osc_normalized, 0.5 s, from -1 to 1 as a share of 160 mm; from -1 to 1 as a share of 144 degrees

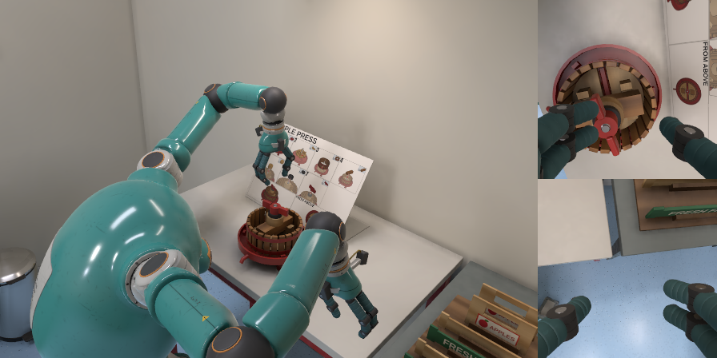R 432 -320 178, 31 -7 -95, 45 -87 20, 59, tips 0 -39 145, 12 37 146, -12 38 146. L 404 196 240, 7 4 -100, 95 31 8, 50, tips 0 35 145, 12 -31 147, -12 -32 147. Base. Camera 81 -932 882, 23 84 -49, 97 -24 4

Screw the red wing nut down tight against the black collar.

[0.000, 0.000, 0.000, 0.000, 0.000, 0.000, 0.05, 0.000, 0.000, 0.000, 0.000, 0.000, 0.000, 0.000, 0.000, 0.000, -0.033, -0.252, -0.221, -0.006, 0.024, 0.006, 0.28, 0.000, -0.010, 0.000, 0.000, 0.008, 0.000, 0.000, 0.008, 0.000, 0.000, 0.000, 0.000]
